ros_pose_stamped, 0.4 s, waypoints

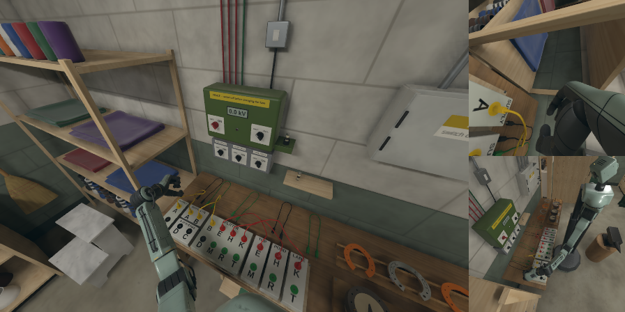R 596 -444 159, -38 -63 -68, 86 -51 0, 11, tips 22 35 129, 23 78 131, 8 52 89, -13 48 79. Base. Head -62 38. Camera 71 -76 839, 37 -70 -62, -88 -47 0
pose: {position: {x: 0.5963, y: -0.4440, z: 0.1595}, orientation: {x: 0.798, y: 0.451, z: -0.347, w: 0.198}}
gripper: {position: 0.0113}
thumb: {thumb_x: 0.0224, thumb_y: 0.0346, thumb_z: 0.1288}
index: {index_x: 0.0234, index_y: 0.0778, index_z: 0.1307}
middle: {middle_x: 0.0081, middle_y: 0.0520, middle_z: 0.0891}
ring: {ring_x: -0.0132, ring_y: 0.0481, ring_z: 0.0793}
base: {forward: 0.0000, left: 0.0000, turn_left: 0.000}
head: {pan: -1.083, tilt: 0.664}

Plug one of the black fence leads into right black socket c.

pose: {position: {x: 0.5783, y: -0.5124, z: 0.1505}, orientation: {x: 0.881, y: 0.451, z: -0.141, w: 0.039}}
gripper: {position: 0.0116}
thumb: {thumb_x: 0.0225, thumb_y: 0.0347, thumb_z: 0.1288}
index: {index_x: 0.0234, index_y: 0.0777, index_z: 0.1308}
middle: {middle_x: 0.0081, middle_y: 0.0521, middle_z: 0.0886}
ring: {ring_x: -0.0132, ring_y: 0.0481, ring_z: 0.0794}
base: {forward: 0.0001, left: 0.0000, turn_left: 0.000}
